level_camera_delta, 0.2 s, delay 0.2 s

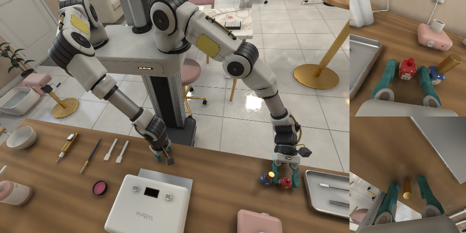R -125 629 291, -1 100 0, -71 0 -71, 40. L 304 623 162, -24 34 -91, -97 0 25, 47. Camera 1408, -10 79 61, 99 12 0

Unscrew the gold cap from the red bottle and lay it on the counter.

R500493500500500500500 L501500504502500500500
